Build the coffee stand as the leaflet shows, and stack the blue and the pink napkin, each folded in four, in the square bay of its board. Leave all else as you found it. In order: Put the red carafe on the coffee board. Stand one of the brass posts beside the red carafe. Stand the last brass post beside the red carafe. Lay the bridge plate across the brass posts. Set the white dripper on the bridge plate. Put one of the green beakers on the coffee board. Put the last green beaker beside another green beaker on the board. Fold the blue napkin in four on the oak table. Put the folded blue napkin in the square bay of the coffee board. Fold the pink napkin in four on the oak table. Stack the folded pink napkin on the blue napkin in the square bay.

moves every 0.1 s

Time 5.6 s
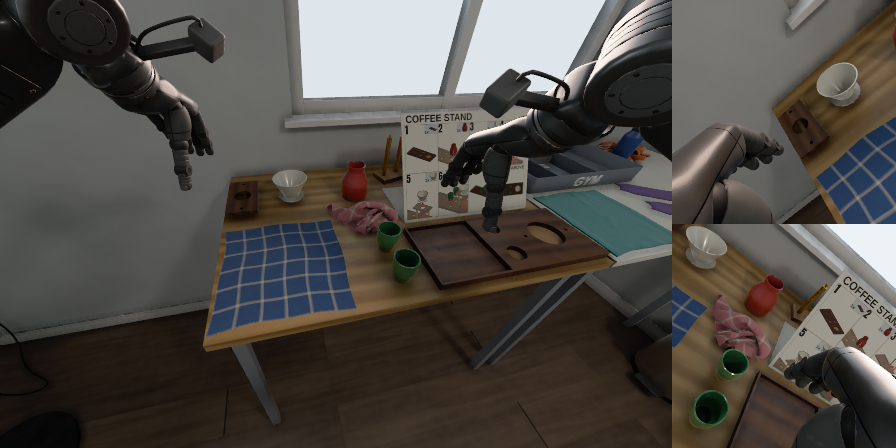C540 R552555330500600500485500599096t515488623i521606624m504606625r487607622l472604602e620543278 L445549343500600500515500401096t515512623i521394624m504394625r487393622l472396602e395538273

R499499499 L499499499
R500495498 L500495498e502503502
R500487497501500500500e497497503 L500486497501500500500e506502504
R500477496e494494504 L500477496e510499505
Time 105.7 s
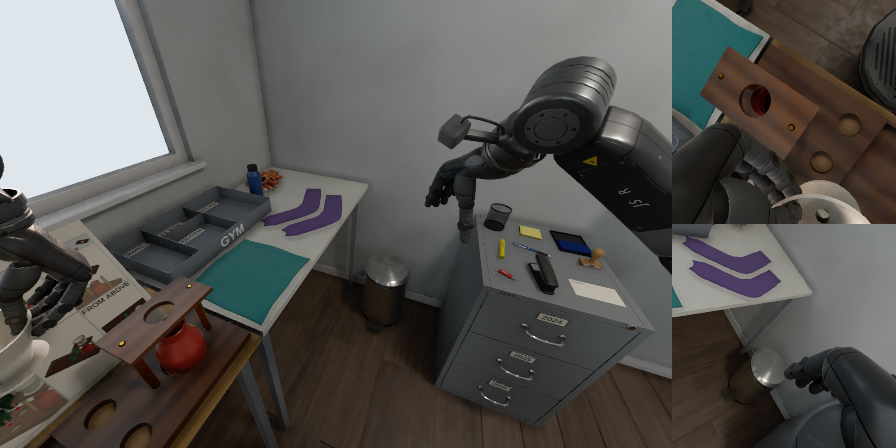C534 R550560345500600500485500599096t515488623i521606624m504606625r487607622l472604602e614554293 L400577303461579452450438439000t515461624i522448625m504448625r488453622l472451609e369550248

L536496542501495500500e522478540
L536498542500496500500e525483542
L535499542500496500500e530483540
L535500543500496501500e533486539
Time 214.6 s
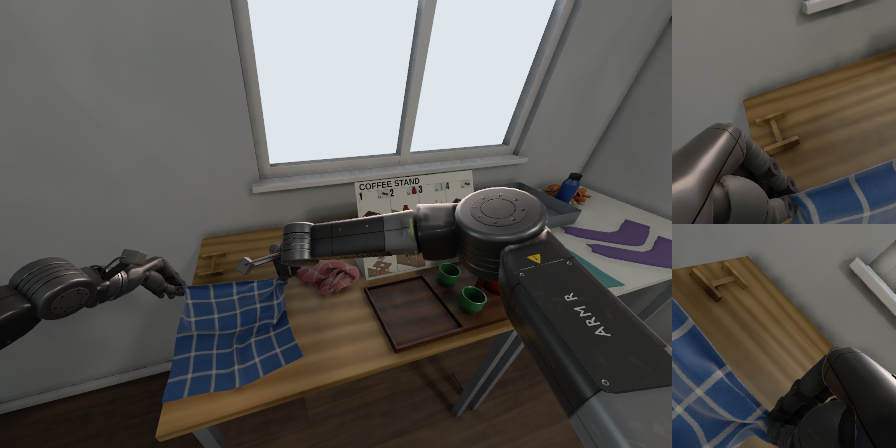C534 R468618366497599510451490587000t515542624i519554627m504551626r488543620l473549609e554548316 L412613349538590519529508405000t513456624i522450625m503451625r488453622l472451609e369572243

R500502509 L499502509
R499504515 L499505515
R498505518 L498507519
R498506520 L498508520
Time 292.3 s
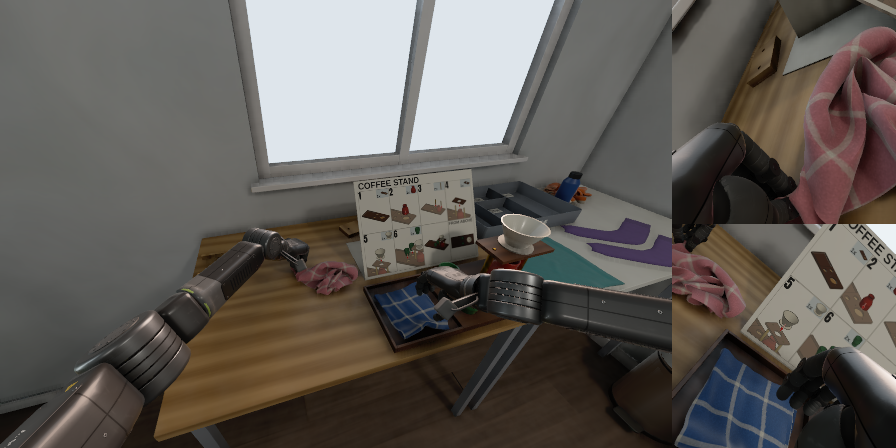C534 R556619346495598517472483594051t515514624i521579625m504580625r488580622l473582609e628556272 L472639395495599516445511417000t514458625i522450626m503453625r487454622l472452610e434587295

hold
hold
hold
Li497517492
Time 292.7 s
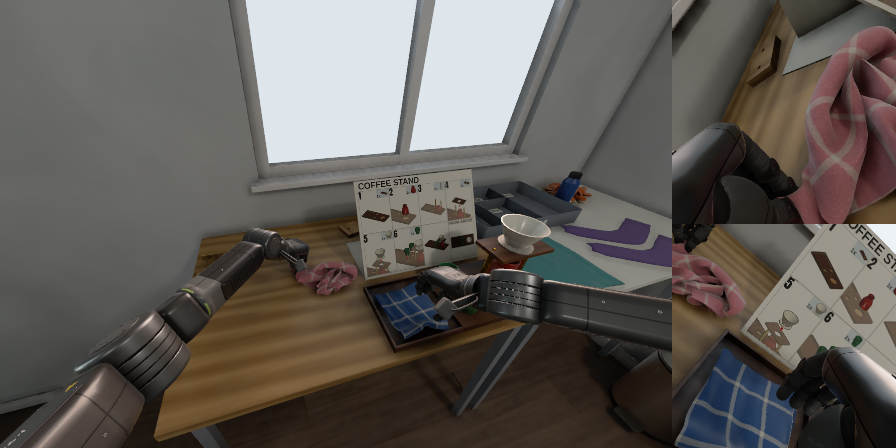C534 R556619346495598517472483594051t515514624i521579625m504580625r488580622l473582609e628556272 L472639395495599516445511417000t513457624i522450625m502453625r487454622l472452610e434587295

hold
hold
hold
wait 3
R496496499499500502500 L498491498
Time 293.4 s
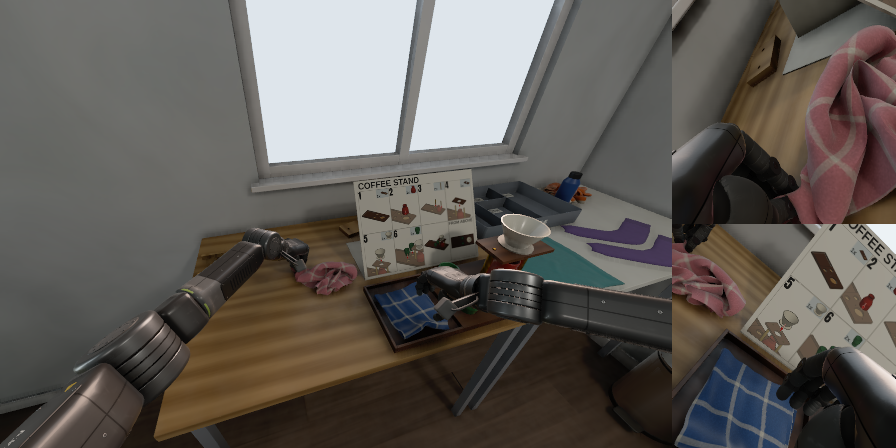C534 R556619346495598517472483594051t515514624i521579625m504580625r488580622l473582609e628556272 L472639395495599516445511417000t513456624i522450625m502452625r487454622l472452610e434587295

R493493499498500505500 L496482497500501500500
R489489500497499508500 L493472496500502500500
R487487500496499510500 L492467494500502500500
R486486500495499510500 L491463494500502500500
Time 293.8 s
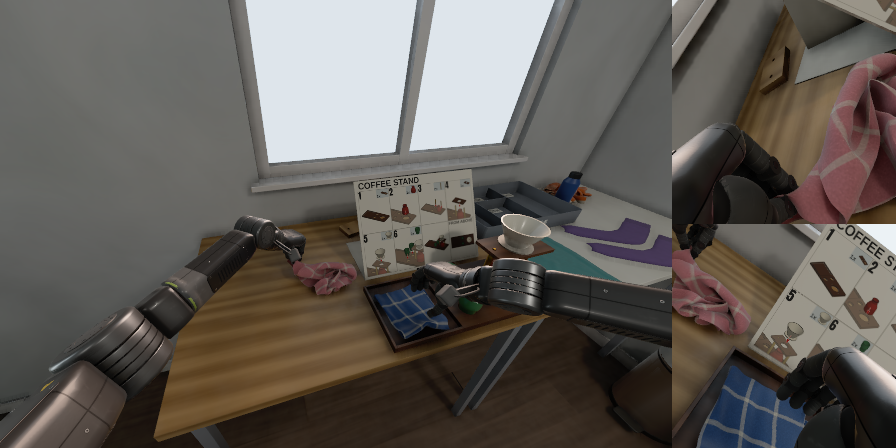C534 R551615346483598511473484595051t515514624i521579625m504580625r488580622l473582609e628555272 L469628393495599516443510418000t513455624i523451625m502452626r487454622l472452610e428584295

R485486500495499511500 L491462494499502500500
R485486500495499511500 L490461493499503500500
R485487500495499511500 L488460492499504501500
R484486500496499511500 L485459491500504501500
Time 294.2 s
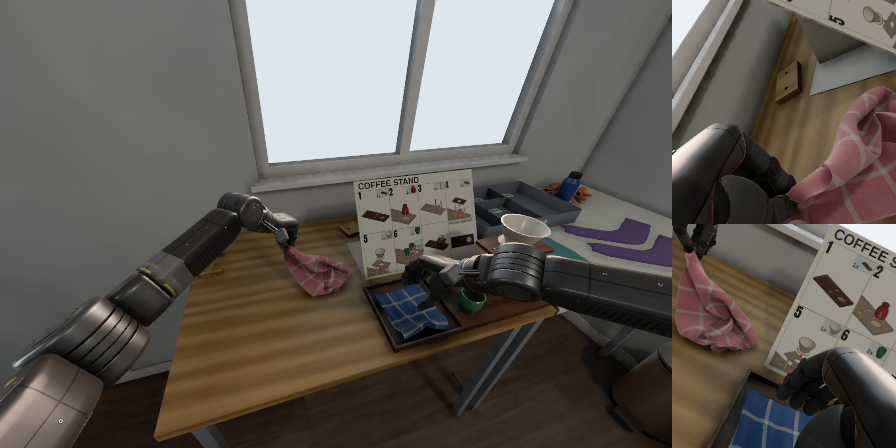C534 R545610346469595504474487596051t515514624i521579625m504580625r488580622l473582609e628554273 L465613391495599516440509421000t513455624i523451625m502452626r487454622l472452610e422579294

R483486500496499511500 L483460490499504500500
R482488500495499511500 L481459488499505500500e482481498
R481491500495499510500 L480459487499506500500e482479497
R480493500495499511500 L479459487499506501500
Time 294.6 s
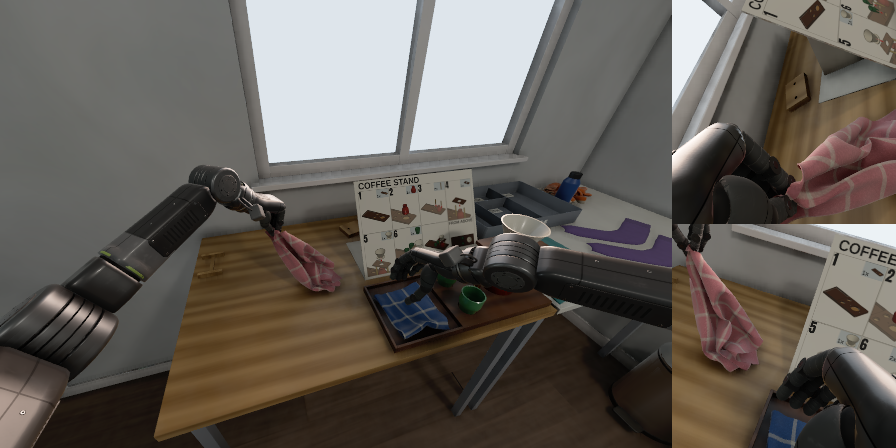C534 R537606347455589497474490596051t515514624i521579625m504580625r488580622l473582609e626554275 L458597386495599515434508425000t513455624i523451625m502451626r487454622l472452610e414572293

R479495500495499511500 L479458487499505501500
R479498500495499511500 L479459487499505501500
R478500500496499511500 L479458487499506500500
R477503500496499510500e491501514 L479459487499506500500
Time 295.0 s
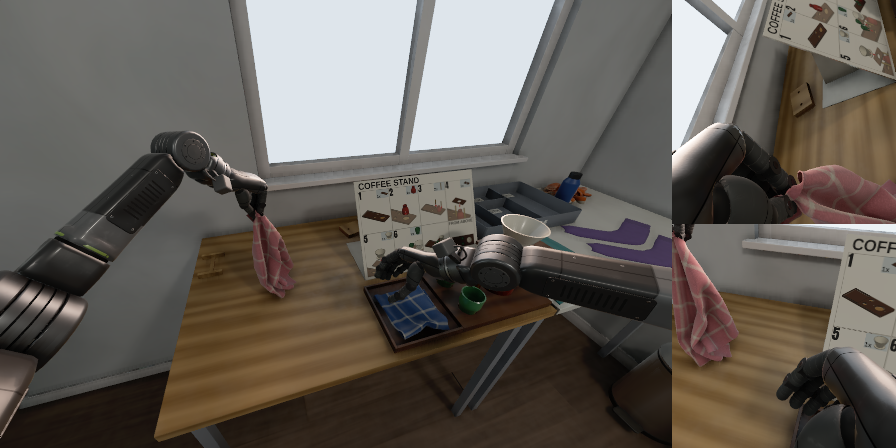C534 R528605347442581491474492596051t515514624i521579625m504580625r488580622l473582609e624554280 L450581382496599515429507430000t513454624i523451625m502451626r487454622l472452610e409564292

R475505500496499510500e489501516 L480460487499505500500
R473506500495499510500 L482463488499504501500
R473506500495499510500 L483464489499504501500
R473506500496499510500 L486468491499504501500
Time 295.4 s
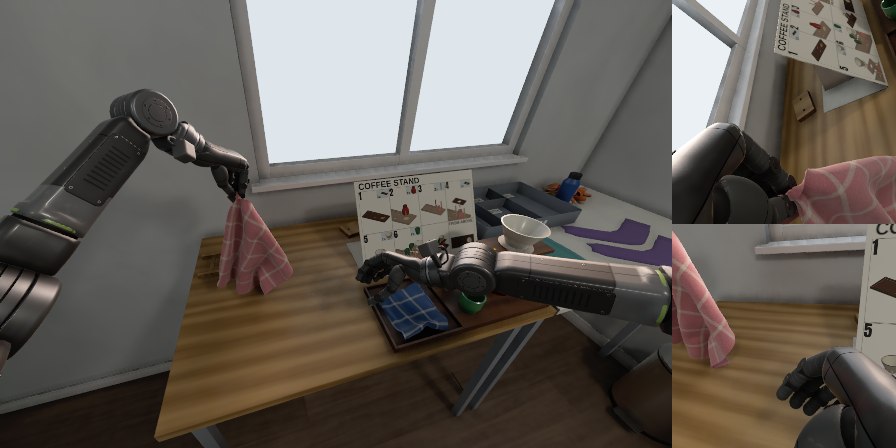C534 R519608347433573485473495596051t515514624i521579625m504580625r488580622l473582609e620556286 L444568378495599514425506434000t513454624i523451625m502451626r487454622l472452610e407556291

R473506500496500511500 L487469492499503500500
R472507499496500511500 L490471492500503500500
R473507500496499510500 L490472492500502500500
R473507500496499510500 L490473493500502501500
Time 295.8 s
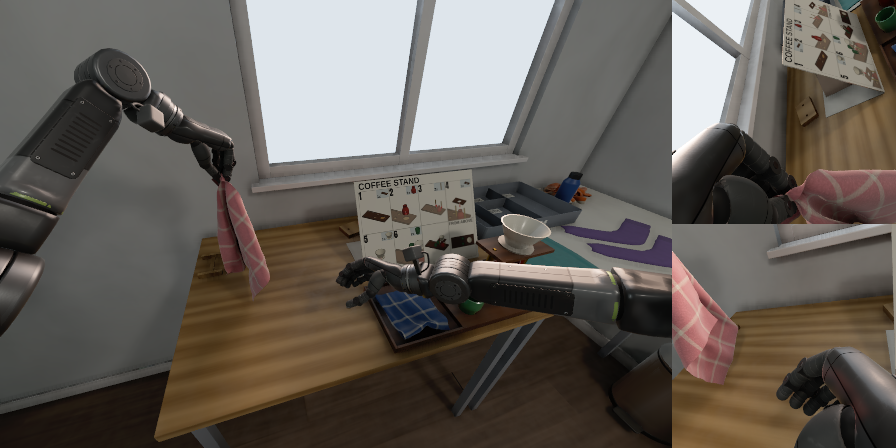C534 R506611347422560480473497596051t515514624i521579625m504580625r488580622l473582609e614560292 L439555375496599514422505437000t513454624i523451625m502451626r487454622l472452610e408549291

R473506500496499510500 L490474494499502501500
R472506500495499510500 L491473493
R473506500495499510500 L491474493500502500500
R478506500496500509500 L493478494500502500500
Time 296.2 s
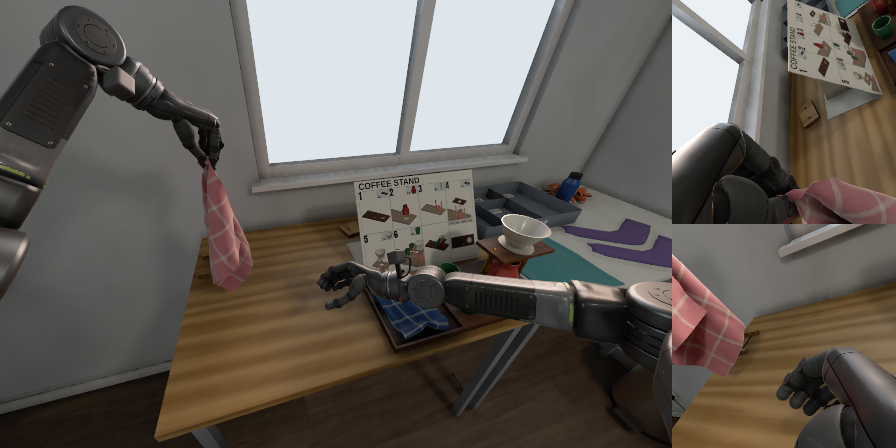C534 R495613347415547475471500596051t515514624i521579625m504580625r488580622l473582609e608570297 L435545372496599513420505440000t513454624i523451625m502451626r487454622l472452610e410541290

R483504499498500507500 L494483495
R491501499499500504500 L497490496
hold
hold
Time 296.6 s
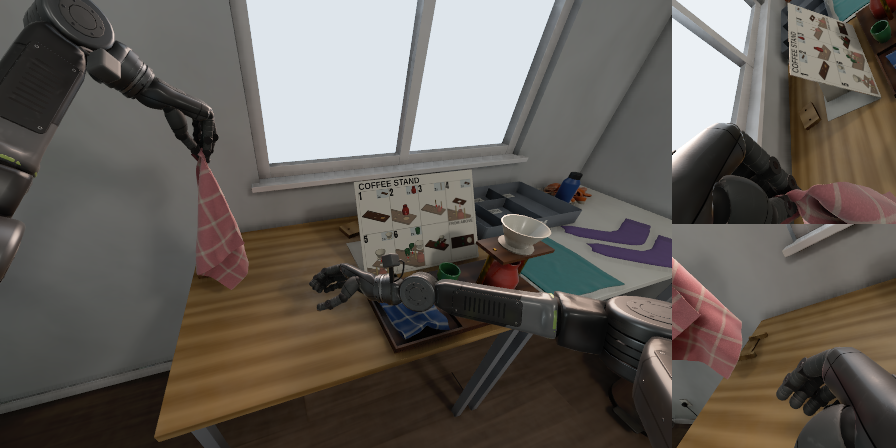C534 R491614347413542474471500596051t515514624i521579625m504580625r488580622l473582609e606578297 L434542372496599513420504440000t513454624i523451625m502451626r487454622l472452610e411538290

L499499499
hold
hold
hold
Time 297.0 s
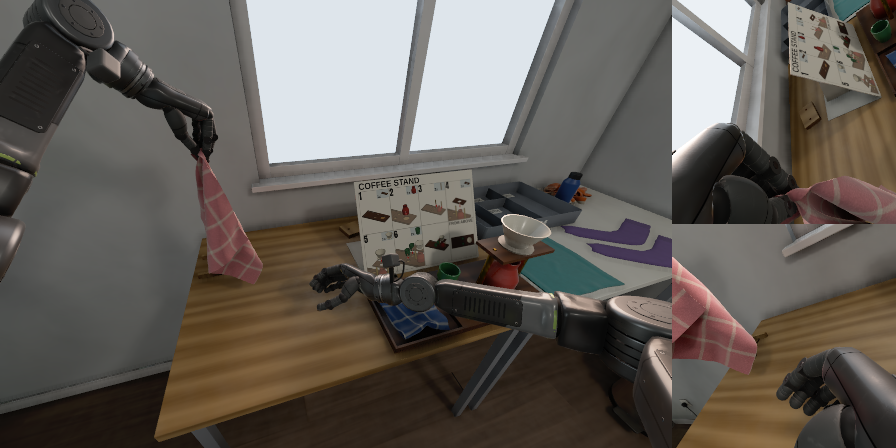C534 R492614347413542474471500596051t515514624i521579625m504580625r488580622l473582609e606578297 L434542372496599513420504440000t513454624i523451625m502451626r487454622l472452610e412537290

hold
hold
hold
hold
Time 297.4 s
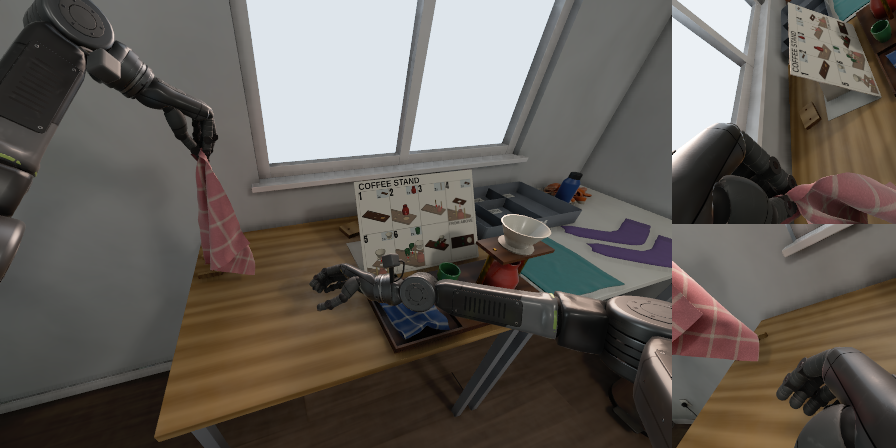C534 R492614347413542474471500596051t515514624i521579625m504580625r488580622l473582609e606578297 L434542372496599513420504440000t513454624i523451625m502451626r487454622l472452610e412537290

hold
hold
hold
hold
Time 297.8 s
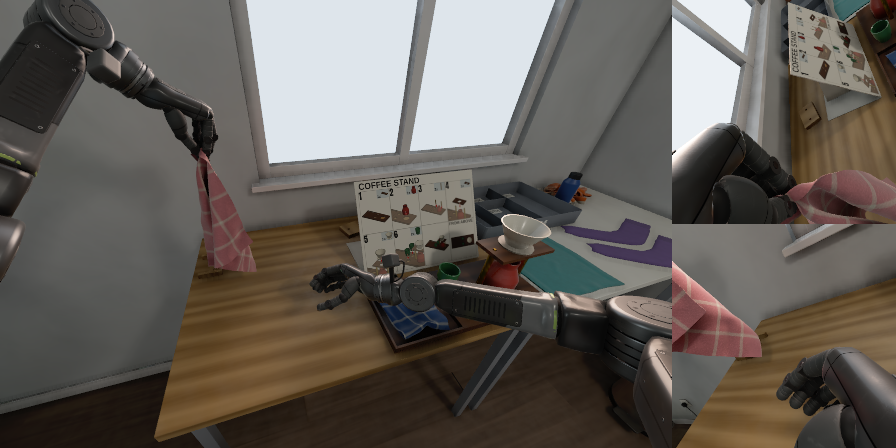C534 R492614347413542474471500596051t515514624i521579625m504580625r488580622l473582609e606578297 L434542372496599513420504440000t513454624i523451625m502451626r487454622l472452610e412537290

hold
hold
hold
hold
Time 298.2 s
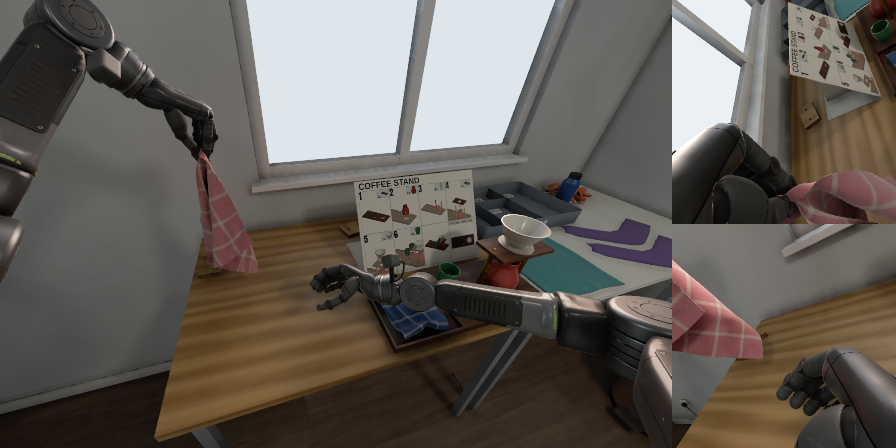C534 R492614347413542474471500596051t515514624i521579625m504580625r488580622l473582609e606578297 L434542372496599513420504440000t513454624i523451625m502451626r487454622l472452610e412537290

hold
hold
hold
hold
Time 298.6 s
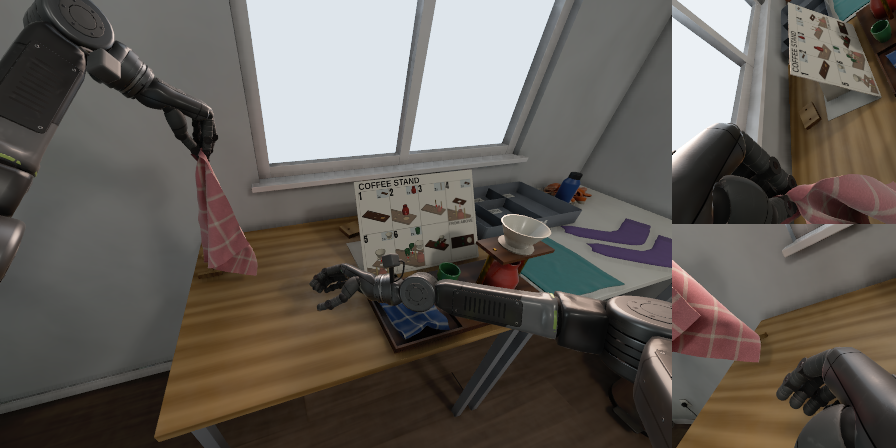C534 R492614347413542474471500596051t515514624i521579625m504580625r488580622l473582609e606578297 L434542372496599513420504440000t513454624i523451625m502451626r487454622l472452610e412537290

hold
hold
hold
hold
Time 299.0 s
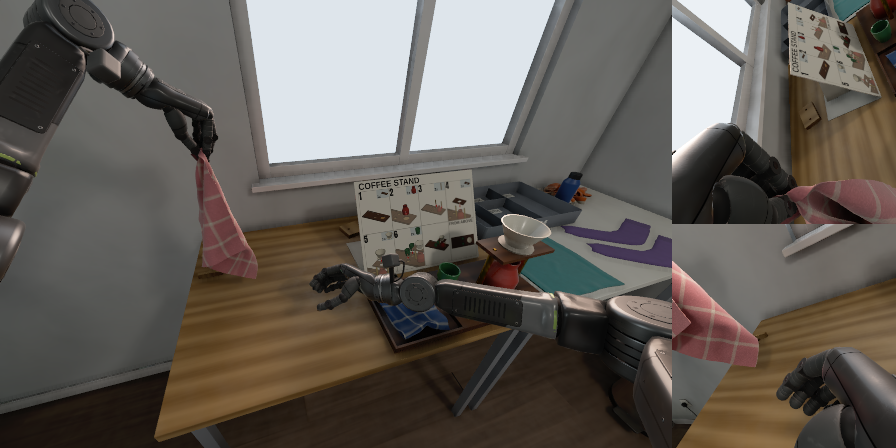C534 R492614347413542474471500596051t515514624i521579625m504580625r488580622l473582609e606578297 L434542372496599513420504440000t513454624i523451625m502451626r487454622l472452610e412537290

hold
hold
hold
hold
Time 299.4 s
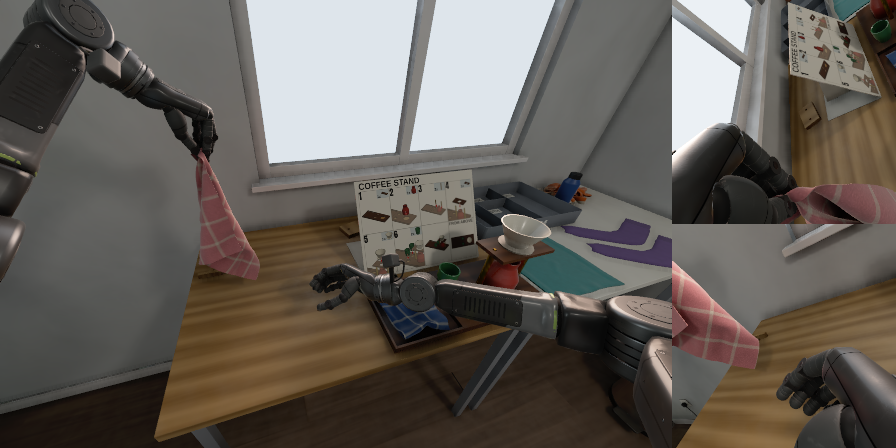C534 R492614347413542474471500596051t515514624i521579625m504580625r488580622l473582609e606578297 L434542372496599513420504440000t513454624i523451625m502451626r487454622l472452610e412537290

hold
hold
hold
hold
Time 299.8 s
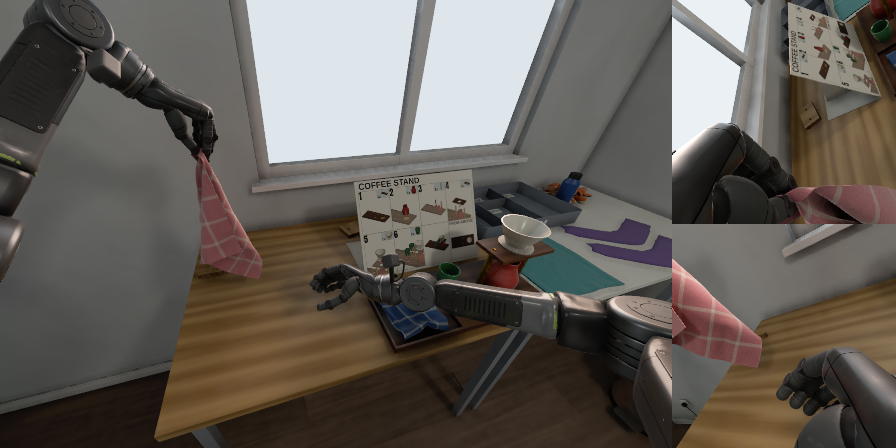C534 R492614347413542474471500596051t515514624i521579625m504580625r488580622l473582609e606578297 L434542372496599513420504440000t513454624i523451625m502451626r487454622l472452610e412537290

hold
hold
hold
hold
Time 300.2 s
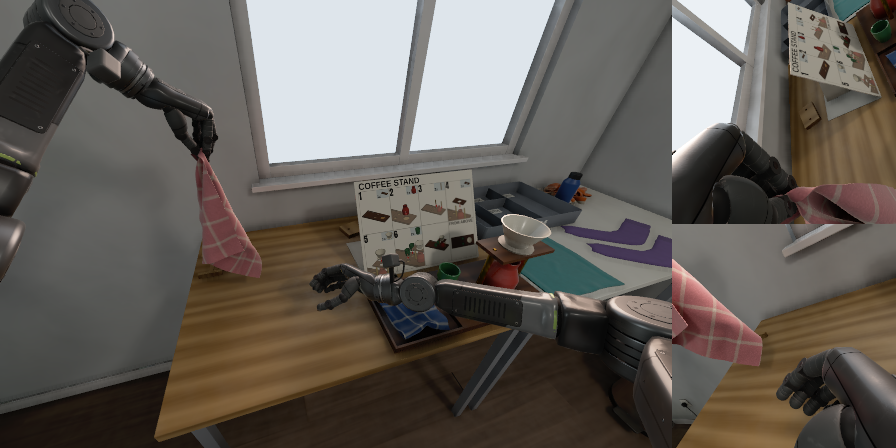C534 R492614347413542474471500596051t515514624i521579625m504580625r488580622l473582609e606578297 L434542372496599513420504440000t513454624i523451625m502451626r487454622l472452610e412537290

hold
hold
hold
hold
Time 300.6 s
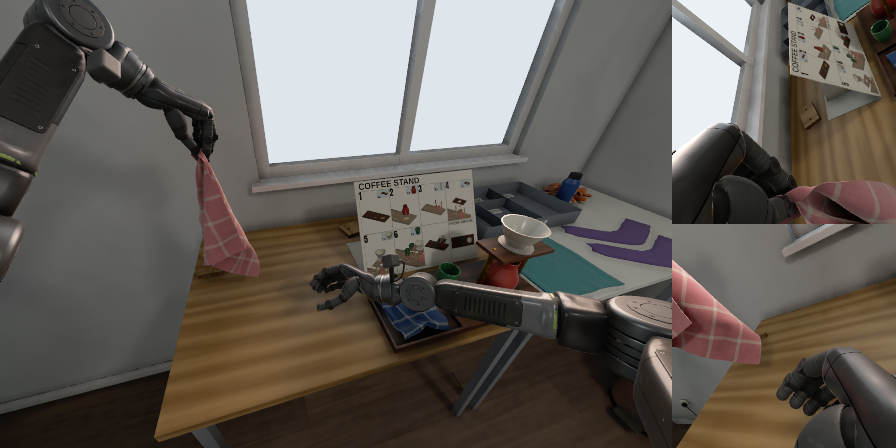C534 R492614347413542474471500596051t515514624i521579625m504580625r488580622l473582609e606578297 L434542372496599513420504440000t513454624i523451625m502451626r487454622l472452610e412537290

hold
hold
hold
hold
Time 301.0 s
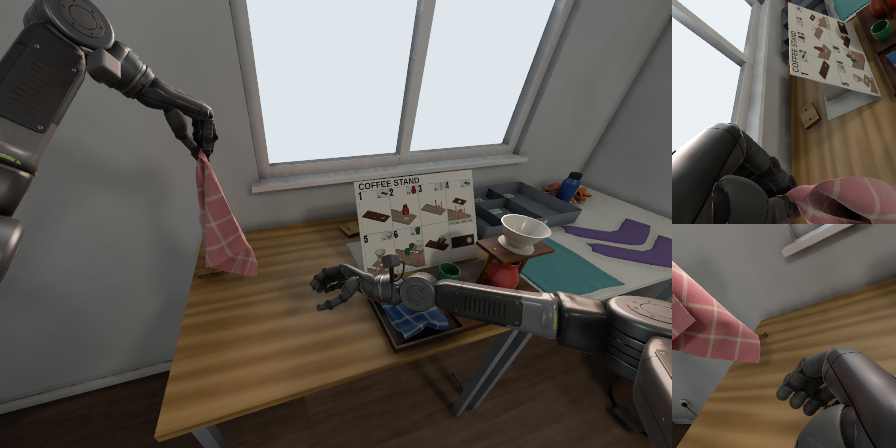C534 R492614347413542474471500596051t515514624i521579625m504580625r488580622l473582609e606578297 L434542372496599513420504440000t513454624i523451625m502451626r487454622l472452610e412537290

hold
hold
hold
hold
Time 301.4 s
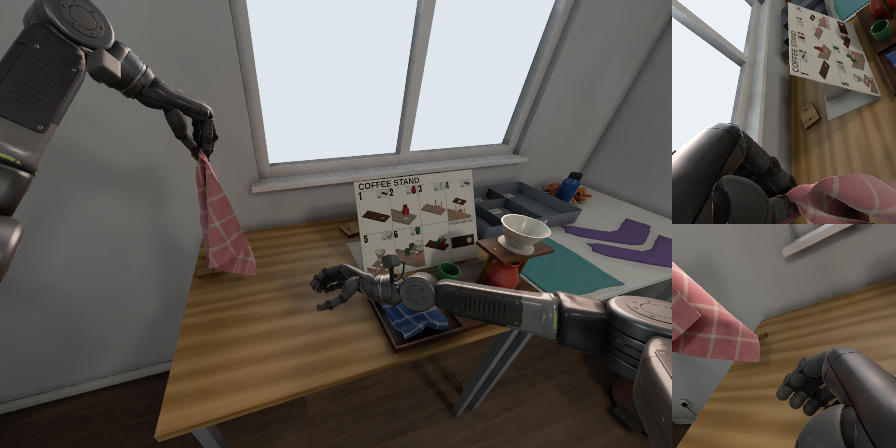C534 R492614347413542474471500596051t515514624i521579625m504580625r488580622l473582609e606578297 L434542372496599513420504440000t513454624i523451625m502451626r487454622l472452610e412537290

hold
hold
hold
hold
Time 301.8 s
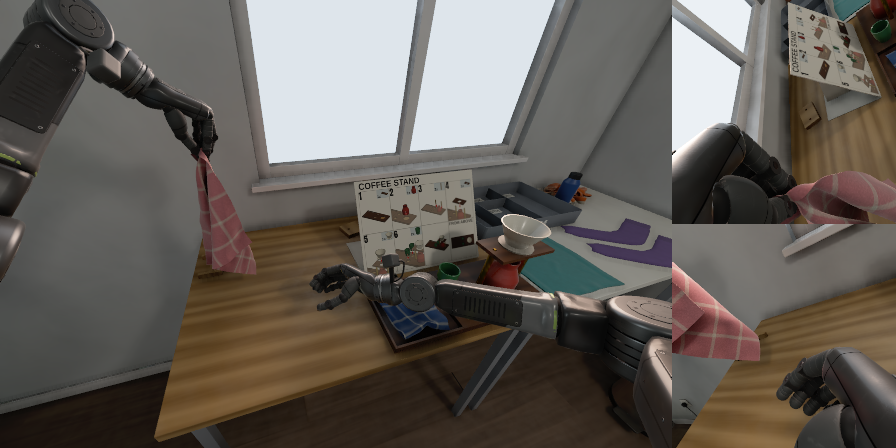C534 R492614347413542474471500596051t515514624i521579625m504580625r488580622l473582609e606578297 L434542372496599513420504440000t513454624i523451625m502451626r487454622l472452610e412537290

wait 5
R493494503500499499500t500504500i500497500m500497500r500496500l500497500
R487488507500497499500t500505500i500495500m500496500r500495500l500495500
R478480512501496499500t500505500m500496500
R475477515501495498500t500504499i500499500m501500500
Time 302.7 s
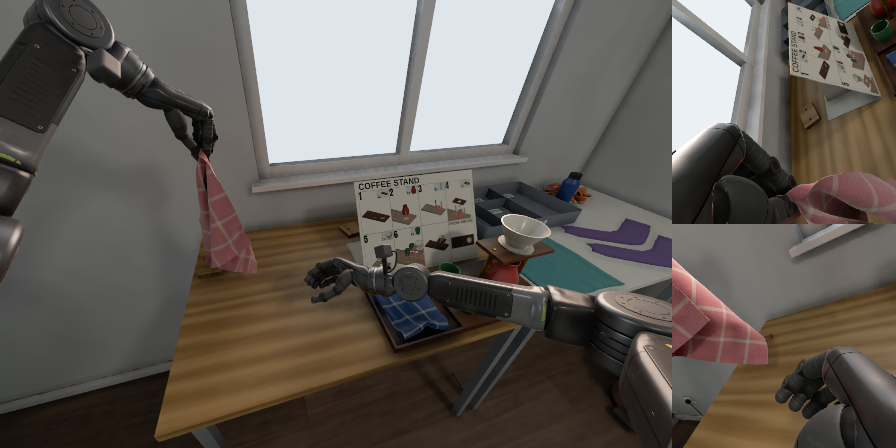C534 R488611349414543472469500595044t515517624i521576625m504577625r488576622l473578609e602578300 L434542372496599513420504440000t513454624i523451625m502451626r487454622l472452610e412537290

R471473517501494498500t501511498i500495499m500498500e472492520
R472474517501494498500t500501500i500499500m500500501e470493519
R472473516501495498500t500506500i500496500m500497500e469494518
R472474516501495498500t499495501i500502501m500499500e468495516
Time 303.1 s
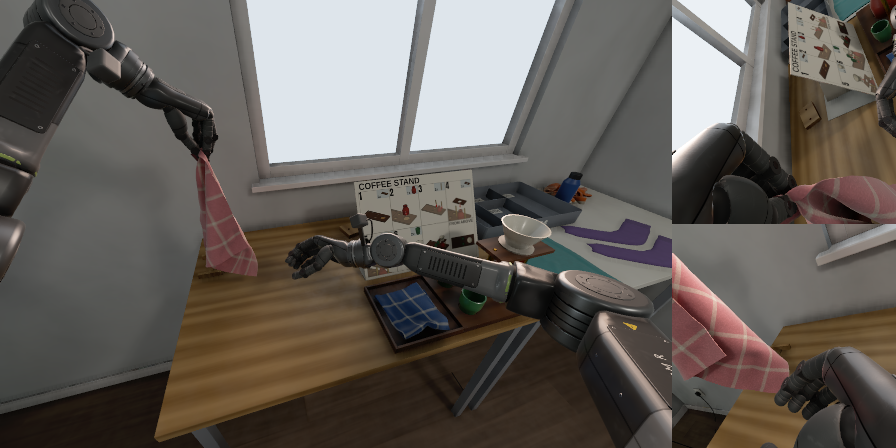C534 R477602356418545465461500592036t515524624i521573625m504576625r488575622l473577609e590575307 L434542372496599513420504440000t513454624i523451625m502451626r487454622l472452610e412537290

R472474516501495498500e465494516
R472474517501494499500e462492515
R472474517501495499500e461491513
R472475516502495498500
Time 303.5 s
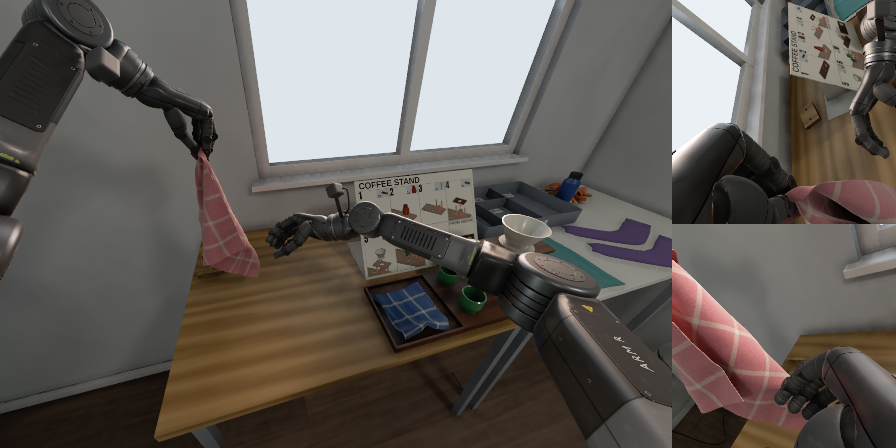C534 R465590363422548459453500588039t515520624i521574626m504574625r488575622l473577609e576572313 L434542372496599513420504440000t513454624i523451625m502451626r487454622l472452610e412537290

R472477514502495498500
R473482510501496499500
R476491503500498499500
R480500496500499499500
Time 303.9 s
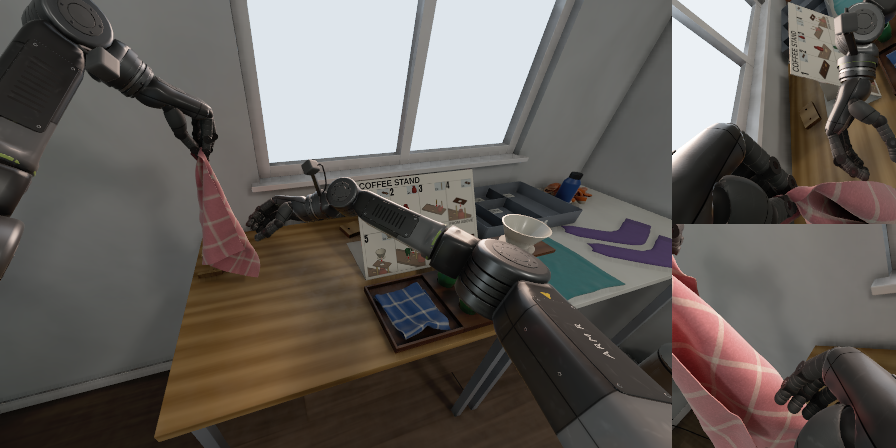C534 R454584368426550455448500585039t515520624i521574626m504574625r488575622l473577609e561569316 L434542372496599513420504440000t513454624i523451625m502451626r487454622l472452610e412537290

R485507492
R487507491
R490506492
R492504494
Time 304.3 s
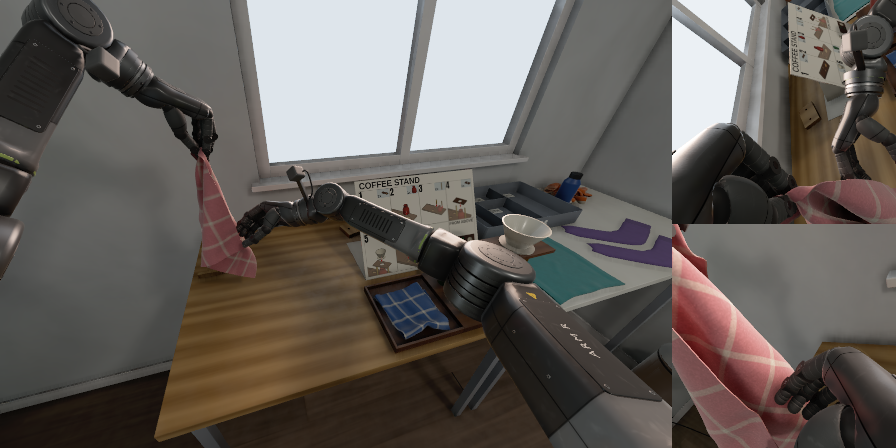C534 R448586365426550455448500585039t515520624i521574626m504574625r488575622l473577609e557570316 L434542372496599513420504440000t513454624i523451625m502451626r487454622l472452610e412537290

R496503496
hold
hold
hold
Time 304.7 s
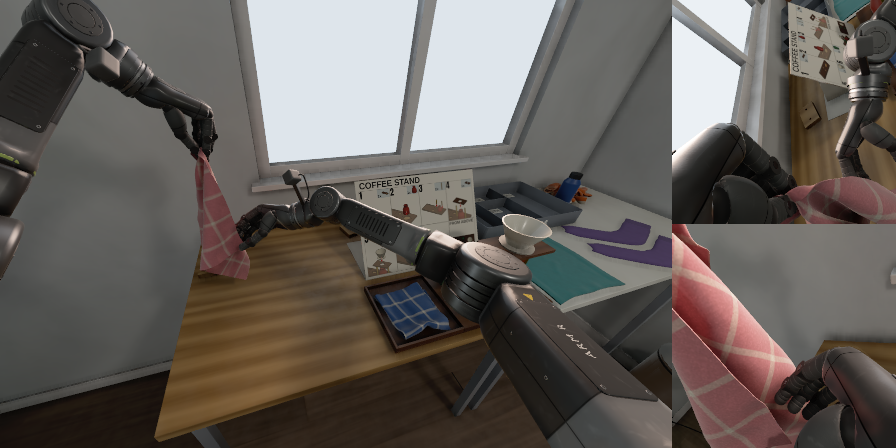C534 R447588364426550455448501585039t515520624i521574626m504574625r488575622l473577609e556570316 L434542372496599513420504440000t513454624i523451625m502451626r487454622l472452610e412537290

hold
hold
R503498499
hold
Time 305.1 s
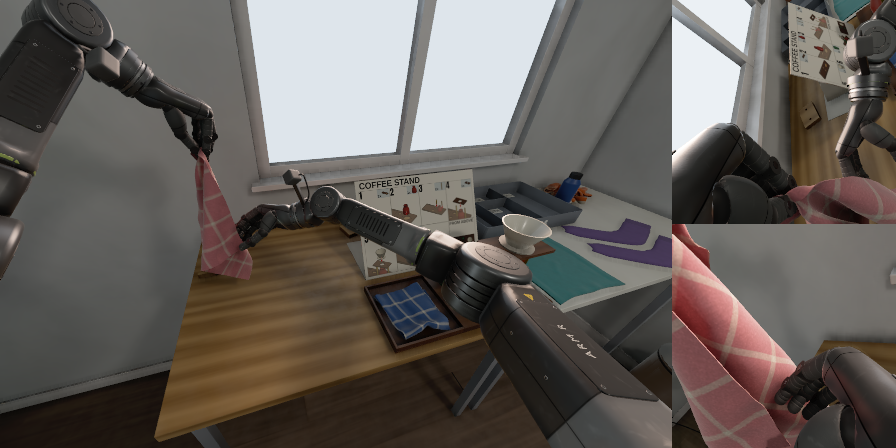C534 R447588364426550455448501585039t515520624i521574626m504574625r488575622l473577609e557570316 L434542372496599513420504440000t513454624i523451625m502451626r487454622l472452610e412537290

hold
hold
hold
hold
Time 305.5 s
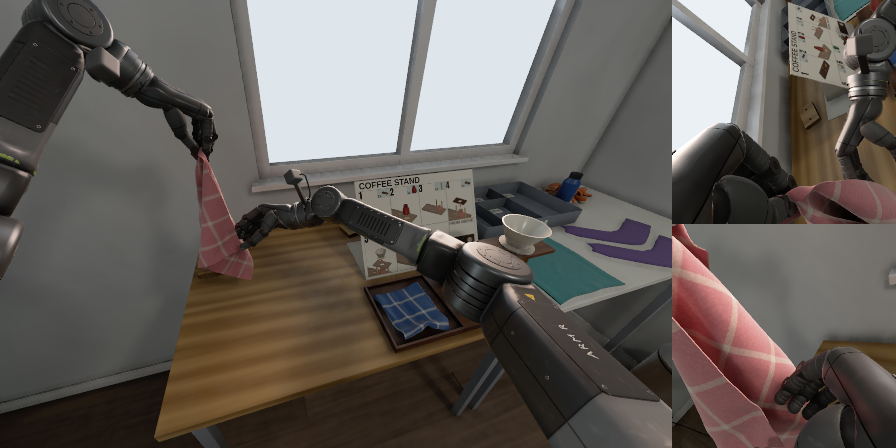C534 R448587364426550455448500585039t515520624i521574626m504574625r488575622l473577609e557570316 L434542372496599513420504440000t513454624i523451625m502451626r487454622l472452610e412537290

hold
hold
hold
hold
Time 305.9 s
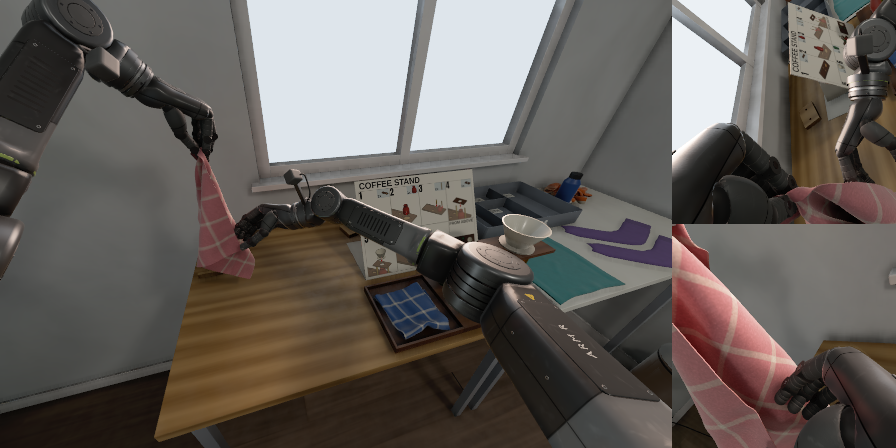C534 R447587364426550455448501585039t515520624i521574626m504574625r488575622l473577609e557570316 L434542372496599513420504440000t513454624i523451625m502451626r487454622l472452610e412537290

hold
hold
hold
hold
